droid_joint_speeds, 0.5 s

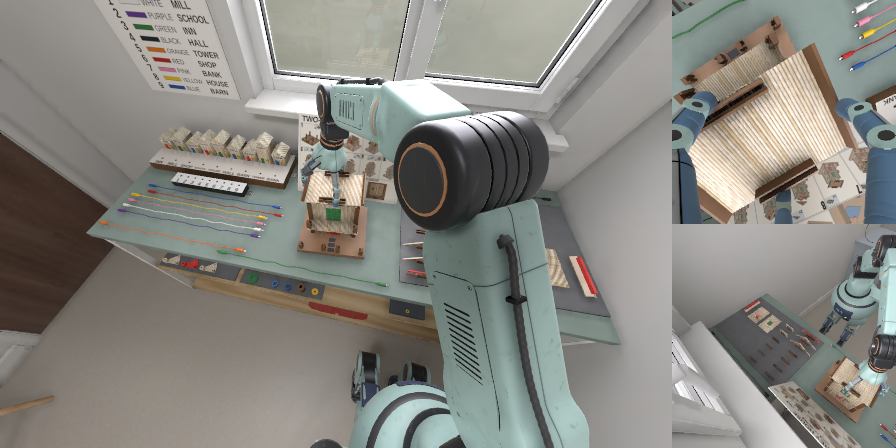R joints -32 38 67 2 63 -4, 504 353 970, -1 13 -99, 82 57 6, 131, tips 0 -78 147, 55 32 149, -68 39 147. Torso joints 244. Base. Camera 43 224 1478, 53 11 -84, 21 -98 0

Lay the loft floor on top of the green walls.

[0.03, 0.00, 0.07, 0.06, -0.10, -0.06, 0.19, -0.002, 0.001, -0.001, 0.000, 0.000, 0.000, 0.000, 0.000, 0.000, 0.000, 0.000, 0.000, 0.000]
